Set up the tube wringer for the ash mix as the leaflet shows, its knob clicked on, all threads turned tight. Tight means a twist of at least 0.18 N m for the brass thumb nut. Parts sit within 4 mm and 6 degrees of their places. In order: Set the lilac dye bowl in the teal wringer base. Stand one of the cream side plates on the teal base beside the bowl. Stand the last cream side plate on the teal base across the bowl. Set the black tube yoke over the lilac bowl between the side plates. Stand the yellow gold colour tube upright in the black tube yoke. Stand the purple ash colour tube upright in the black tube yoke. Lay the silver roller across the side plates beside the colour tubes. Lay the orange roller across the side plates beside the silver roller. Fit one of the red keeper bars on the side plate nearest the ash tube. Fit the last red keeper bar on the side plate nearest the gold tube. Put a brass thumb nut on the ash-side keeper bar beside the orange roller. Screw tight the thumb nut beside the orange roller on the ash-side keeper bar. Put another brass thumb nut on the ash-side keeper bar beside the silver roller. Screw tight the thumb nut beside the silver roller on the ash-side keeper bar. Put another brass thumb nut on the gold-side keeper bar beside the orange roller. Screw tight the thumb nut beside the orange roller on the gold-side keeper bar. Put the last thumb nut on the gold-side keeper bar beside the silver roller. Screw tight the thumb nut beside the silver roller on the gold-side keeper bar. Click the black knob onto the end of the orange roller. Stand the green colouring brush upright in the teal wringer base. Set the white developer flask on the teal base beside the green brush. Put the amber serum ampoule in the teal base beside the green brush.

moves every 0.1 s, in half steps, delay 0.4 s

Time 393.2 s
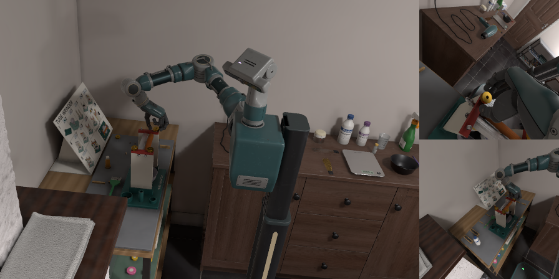C531 R465731646500600500598500519030t515524624i524569625m507570625r490540566l478539560e512668671

R501500497500502500500
R501500497500504500500i500496500m500495500
R502500499500508500500t499504500i500496500m499500500
R502498499501512502500t499504500i499496500
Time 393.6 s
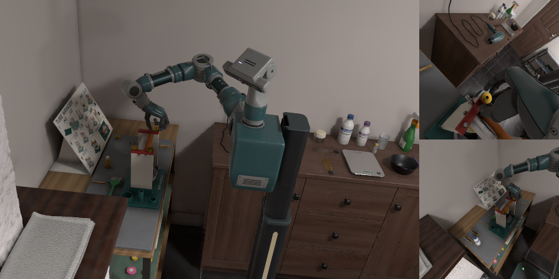C531 R465731646500600500597500524029t515524624i524569625m507569625r490540566l478539560e511667670

R502500499501518502500t500501499i499500500m500498499
R503500496500532500500t501505498i499498499m500495498r500500499l500500499
R503500496500550500500t502508498i499497499m500493498r500500497l501500497
R502498499501576502500e517506512
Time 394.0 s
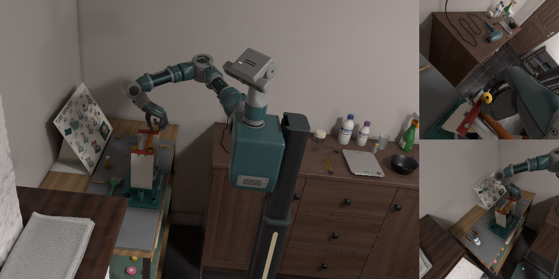C531 R465731646500600500598500520021t515529625i524564625m506566625r490540566l478539560e511667670

R503498501503596501500r500500497l501501497
R503498501501606502500t501507498i500497499r500500497l501501497
R503500501501608502500t501506498e558520531
R503500501501610502500t500507498r500500497l500500498
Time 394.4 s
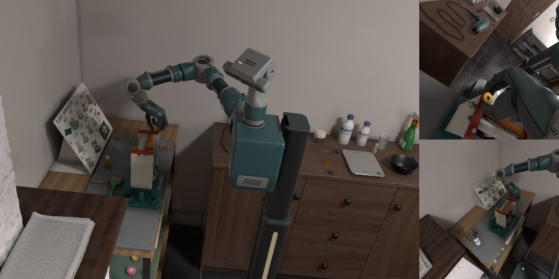C531 R465731646500600500600500492019t515531624i523564625m506566625r490540564l479539558e512669671

R504500498501610502500t500508498i499497499l500500498
R504500498501610502500t500510497i499496499m500493498r500501497l500500498
R504500498503610501500l500501498
R504500498503610501500r500501498
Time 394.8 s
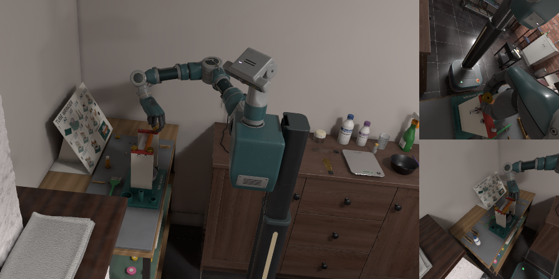C531 R465731647500600500566500425019t516531624i524563625m506566625r490540561l479540554e522671676

R504500498501608502500r500501499l500501499
R503500496501606502500r500501499l500501499
R503500496501606502500
R503500496501602502500t500508498i500497499m500494498r500501499
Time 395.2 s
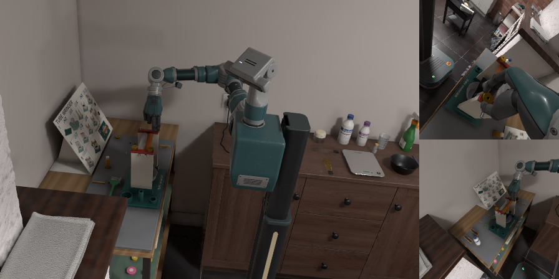C531 R466731647500600501493501400018t515531624i524563625m506565625r490541558l479540552e540678683

R501500497501598502500t500507498i500498499e546534493
R501498497500596500500t500509498r499501499
R501498497500594500500t501510497i499497499
R501500497503594501500t501511497m499493498
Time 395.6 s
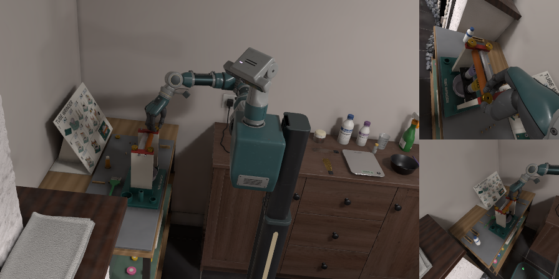C531 R466731647500600500426500433018t515531624i524563625m506565625r490542556l478542551e559686684

R502500495503596501500
R500498496503600501500
R501498497501604502500
R501500497501608502500
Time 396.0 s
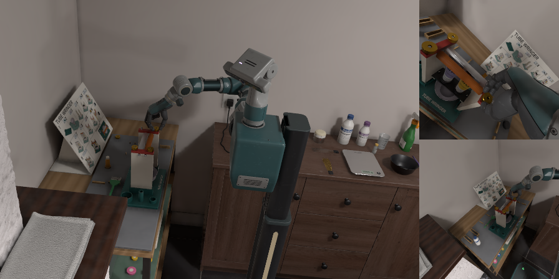C531 R466731647500600500400500495018t515531624i524563624m507565625r490543556l478542551e565690683

R501500497502612499500e380436484
R500500496502612499500
R499498498502612499500
R501500497502610499500
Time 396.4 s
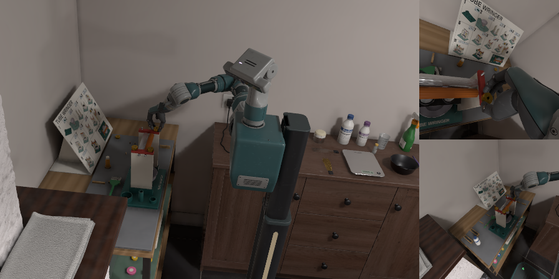C531 R466731646500600500422500562018t515531624i524563624m506565625r489543556l478542551e553684684

R502498499502610499500e418476463
R502498499503602501500t500506499i500498500m500494498e438470466
R502498499501566502500
R504498498500526500500t500509498
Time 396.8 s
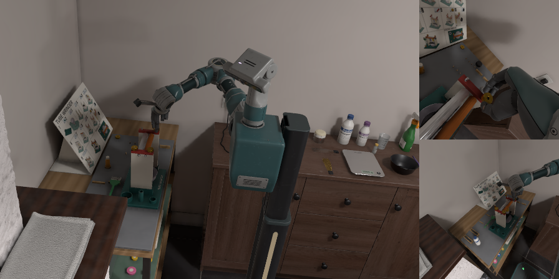C531 R466731646500600500490500599018t515531624i524563624m506565625r489543556l478542551e528673679

Rt500508498i499499500m500495498
hold
hold
R502498495501496502500t500504499m500497499
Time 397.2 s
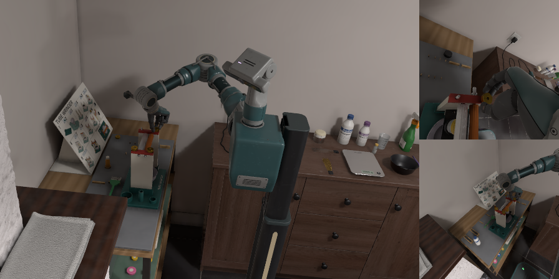C531 R465731646500600500545500589019t515530624i524563625m506565625r489543556l478542551e516668673

R505498493501490502500t500501500i500499500m500499500
R505498493500476500500t500499500i500501500m500501500
R504498496499456498500t500498500i500502500m500501500
R504500498499428498500t499498500i500502500m500502500e542504521
R504500498498404501500t500498500i500502500m500503500
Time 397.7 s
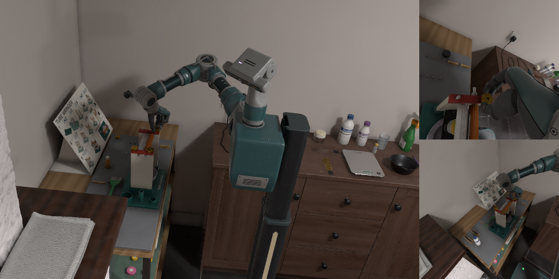C531 R466731646500600500546500589019t515530624i523563625m506565625r489543556l478542551e515668673

R504498498498392501500t500497500i500503500m500503500
R504498498498388501500
R504498498500388500500i500501500
R504498498500390500500r500499504l500499504
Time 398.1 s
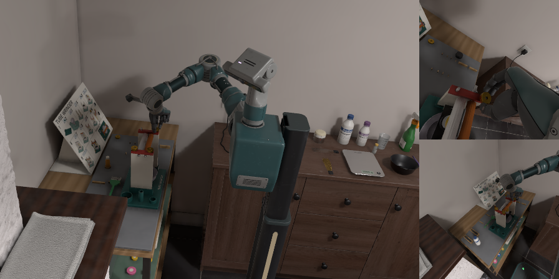C531 R466731646501600500516500599023t516528625i524566625m506567626r489543556l478542551e520668675

R502500499498392501500i500501500l500499503
R500500500498396501500
R501498502498400501500r500500502l500500502
R500498500497404499500r500500502
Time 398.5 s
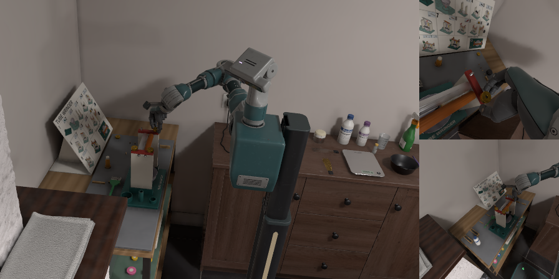C531 R466731646500600499449501586029t515525625i524568625m506569626r489543556l478542551e541677683

R500498500497408499500e531520495
R498498501496408502500r500500502l501500502
R498498501496406502500r500500502
R500500500498402501500r500500502
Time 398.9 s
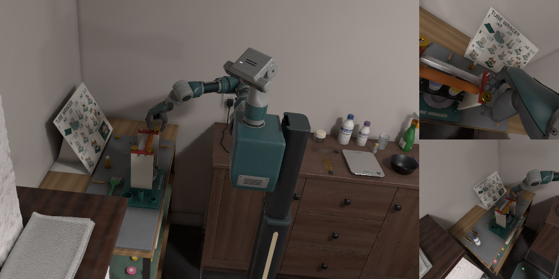C531 R467731646501600501402501518030t515525624i524569625m506570626r490542560l478541554e561688684

R499498498500400500500r500500502l500500502
R499498498499396498500
R501498497497390499500
R501498497497388499500r500499501l501499501e403452491
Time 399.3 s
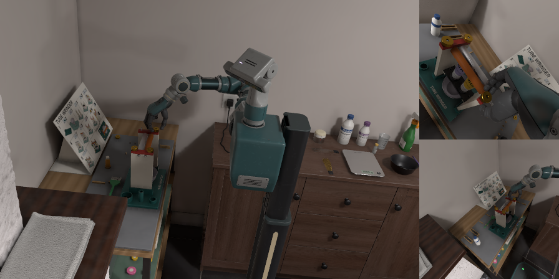C531 R466731646501600500411500453030t515525624i524569625m506570626r490542562l478541557e564689683

R500498496498388501500
R500498496498388501500r500499501e401454476
R503500496499388498500
R501496497500388500500
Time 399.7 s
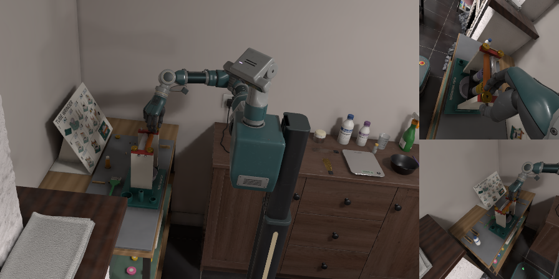C531 R466731647501600500467501406030t515525624i524569625m506570626r490542564l478540558e550682684

R500498496500388500500e419476465
R503500496500388500500
R503498496500388500500e444478468
R503500496499388498500e457478472
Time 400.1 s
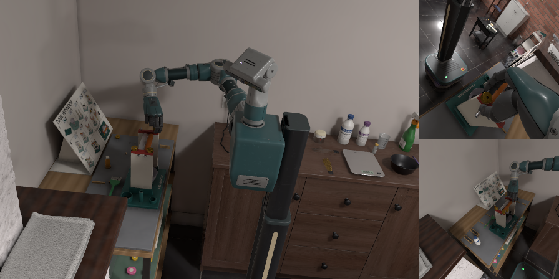C531 R465731646500600500545500411030t515525624i524569625m506570626r490540566l479539559e529673679

R503498496502392499500
R503498496502426499500
R503500496500468500500
R502500499
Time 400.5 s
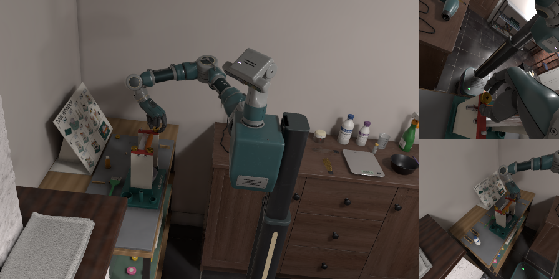C531 R465731646500600499596500471030t515525624i524569625m506570626r490540566l479539559e515669673

hold
Rt500502500i500498500m500497500
R500498496t500505500i500495500m500494500
R498498496500502500500i500495500
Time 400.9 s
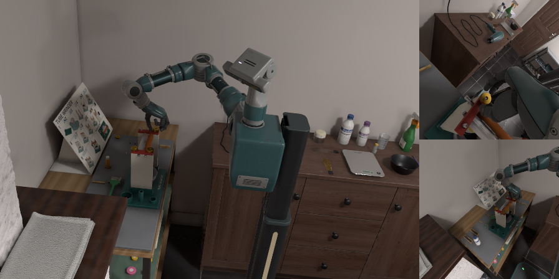C531 R466731646500600500597500524030t515525624i524569625m506570626r490540566l479539559e511667670

R499498498500504500500t499505500i500495500m500494500
R501500497500506500500t500504500i500499500m500499499
R501500497500512500500t500502499i500498499m500497498
R501500497500518500500t501507498i499496499m500495498r500500499l500500499e499496498
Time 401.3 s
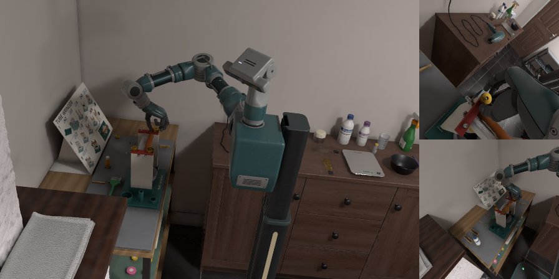C531 R466731646500600500597500524027t515526624i524568625m506568626r490540566l479539559e511667670

R502498499501530502500t501511496i499493498m500492497r500500497l500500497
R502498499501544502500t502512496l501500497
R502500499501570502500t502512497i499493498m499492497r500500497
R502498499503592501500r500500497l501501498e527512518
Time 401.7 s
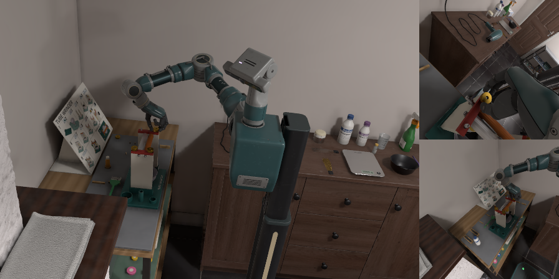C531 R465731646500600500598500519021t515529625i524565626m506565626r490540566l479539559e511667670

R503498501500606500500l500500498
R503498501501608502500r500500497l500500498e558516531
R505500502501610502500l500500498
R504500500501610502500r500501497l500501498
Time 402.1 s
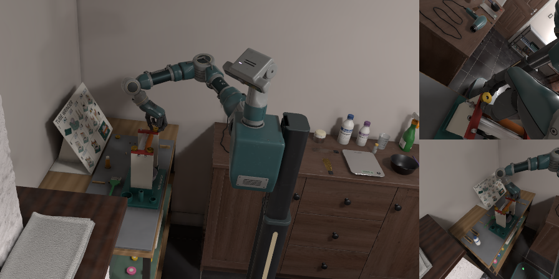C531 R465731646500600500599500487018t515530624i524564625m506564625r490540562l479539556e513668671

R504498500501610502500
R504498498501608502500
R504498498503608501500m500493498r500501499l500501498
R504498498502610499500
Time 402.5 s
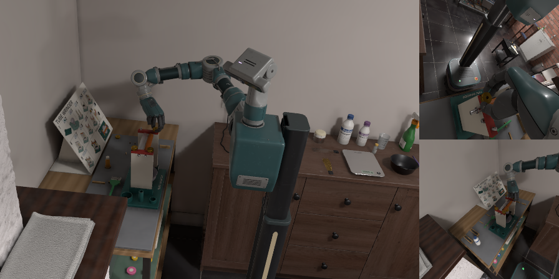C531 R465731646500600500561500421018t516530624i524564625m506564625r490540559l479540554e525671678

R504498498501608502500
R504498498501606502500t501513496r500501499
R504500496501602502500
R504500496501598502500
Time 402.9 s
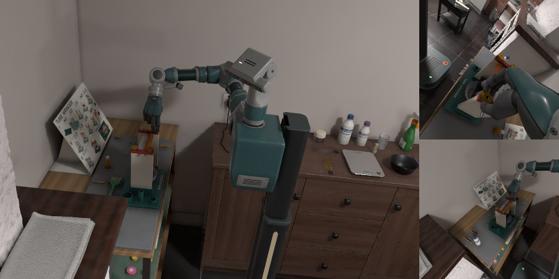C531 R466731647500600501487501401018t516530624i524564625m506563625r490541557l478541552e544679683

R504498496501596502500e535522494
R503498496500594500500
R502500495502594499500
R503500496502596499500
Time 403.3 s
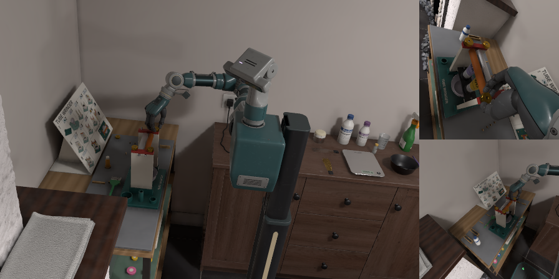C531 R466731647500600500428501430018t515530624i524563625m506564626r490542556l478542551e561688684

R503500496503598501500
R501500497503604501500
R498500496502608499500
R498500496502610499500
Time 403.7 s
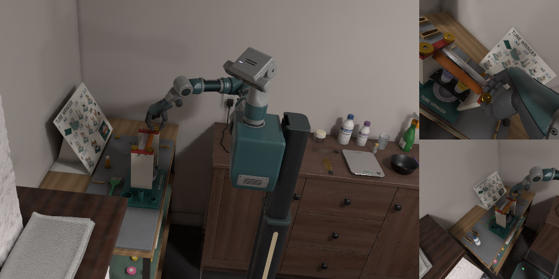C531 R466731647500600500400500500018t515530624i524563625m506564626r490543556l478542551e564689683

R500500496502612499500e378446476
R503498496502612499500e386446466
R502498499502612499500
R502498499502610499500
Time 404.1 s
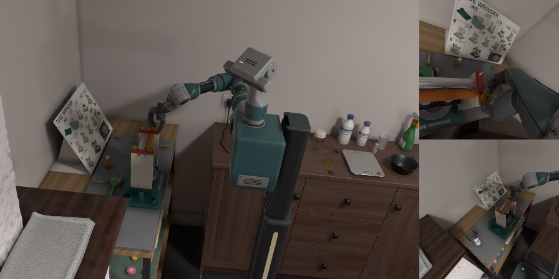C531 R466731646500600500425500567018t515530624i524563625m506564626r490543556l478542551e548681684

R501498497502608499500e431480465
R501498497502574499500
R501498497502532499500
hold
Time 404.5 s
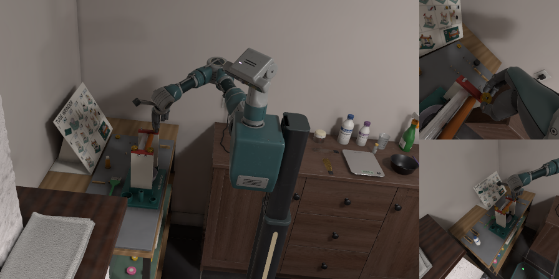C531 R466731646499600500485500599018t515530624i524563625m506564626r490543556l478542551e525671678

hold
R503498496500496500500t501511497i499495499m500494498
R502498495500490500500t500504499i500498499m500498499
R503498496498476501500t500499500i500501500m500501500
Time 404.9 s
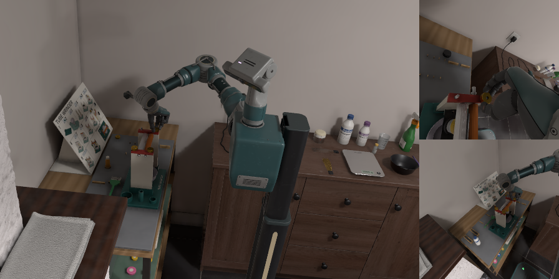C531 R465731646501600500547499588018t515530624i524563625m506564626r490543556l478542551e515669673

R503498496498456501500m500501500
R505498497500428500500t500498500i500502500m500502500e545502522
R504498498500404500500t500498500i500502500m500502500
R504498498498392501500t500496500i500504500m500504500
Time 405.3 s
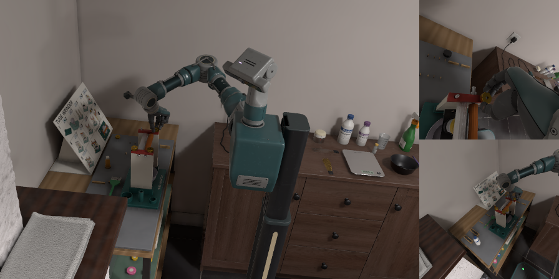C531 R466731646501600500544499590019t516530624i524564625m506564626r490543556l478542551e515669673

R504498498497388499500i500503500m500504500r500500501l500500501
R504500498499388498500r500500503l500499503
R504500498500390500500t499499500r500499503l501497504
R504498498498392501500m500500499r500498507l500499504
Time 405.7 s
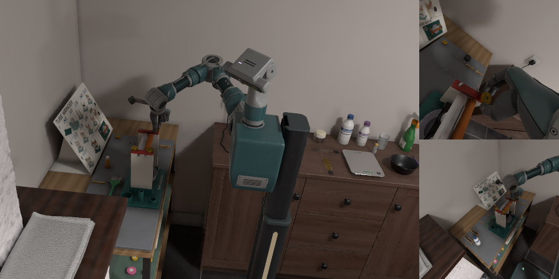C531 R466731646500600500507500600023t516528624i524566625m506566626r490543556l478542551e524670677

R502498499498396501500l500500502
R501498502498400501500r500500504l500500502
R501500502496404502500r500500502
R500500500496408500500r500500502l501500502
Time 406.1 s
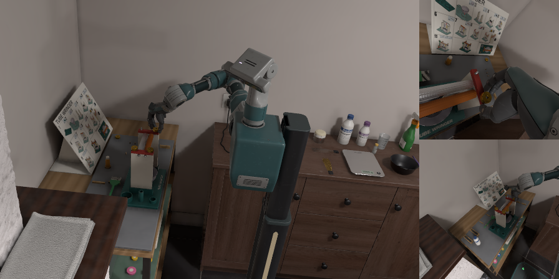C531 R466731646501600500426501568030t515524624i524569625m506570626r490542559l478540553e547680684

R500498500497408499500
R500498500498406501500l500500502
R500498500498404501500
R500500500497400499500
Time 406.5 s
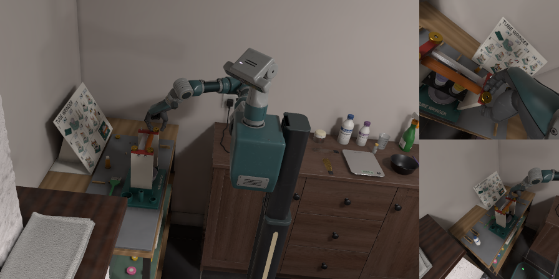C531 R466731646501600501400501501030t515524624i524569625m506570625r490541564l478539556e564689683

R499498498497394499500l501500501
R498500496497390499500e413460497
R500498496498388501500e403454491
R501498497498388501500
